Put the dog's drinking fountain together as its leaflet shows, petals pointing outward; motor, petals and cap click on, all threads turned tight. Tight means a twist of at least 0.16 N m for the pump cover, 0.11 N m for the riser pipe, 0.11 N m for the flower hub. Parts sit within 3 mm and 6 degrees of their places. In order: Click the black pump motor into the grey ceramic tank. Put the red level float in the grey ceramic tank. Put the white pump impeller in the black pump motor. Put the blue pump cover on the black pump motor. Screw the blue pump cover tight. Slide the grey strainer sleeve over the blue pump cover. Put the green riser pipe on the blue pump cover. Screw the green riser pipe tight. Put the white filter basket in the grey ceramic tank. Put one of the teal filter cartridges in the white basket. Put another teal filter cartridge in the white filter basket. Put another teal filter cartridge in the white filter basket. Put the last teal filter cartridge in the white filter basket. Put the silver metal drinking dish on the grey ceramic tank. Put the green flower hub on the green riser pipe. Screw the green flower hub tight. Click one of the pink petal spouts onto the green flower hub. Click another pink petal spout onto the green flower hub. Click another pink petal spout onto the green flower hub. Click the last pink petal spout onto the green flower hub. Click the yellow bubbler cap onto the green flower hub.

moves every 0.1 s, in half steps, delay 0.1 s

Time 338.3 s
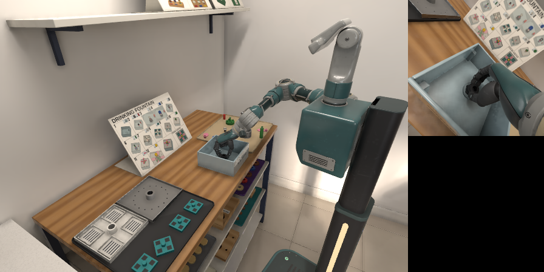C528 R517659490497600498402497521022t517529624i524565625m506567626r490542557l478541552e601596545

R500496498t500499500i500502500m500502500
Rt500498500i500503500m500503500
Rt499494500i500506500m500505500r500500502l501499501
Rm500503500r500499504l501498503
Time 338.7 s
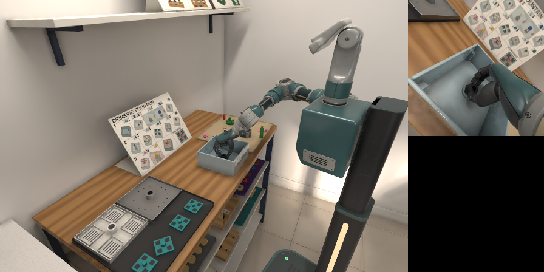C528 R517658490497600498402497521027t517527624i524567625m506570626r491542557l478541552e601596545

Rt498496500r499499504l500499502
Rr499500504l500500502
R501502496r499500503l500500502
Rr500500502
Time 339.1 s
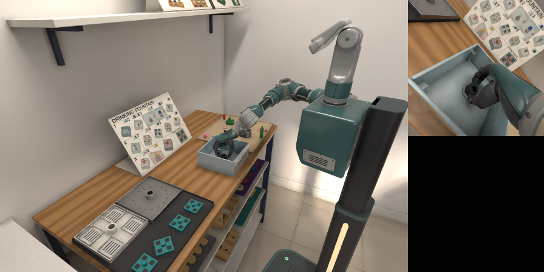C528 R517658490497600498402497521036t515522624i524572626m506573626r490541563l478540555e601596545

Rr500500502l500500502
hold
Rl500500502
R500488498r500499501l501500501
R499472496
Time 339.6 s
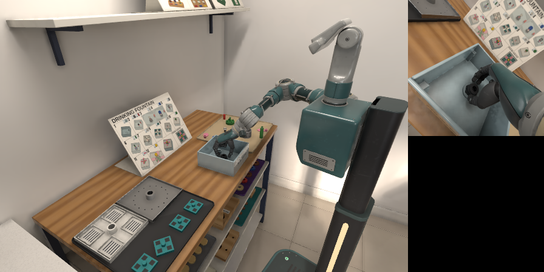C528 R517659490497600498402497521036t515522624i524572626m506573626r490541565l478540558e601596545

R501468496l501499501
R501482498
hold
Rm500499500
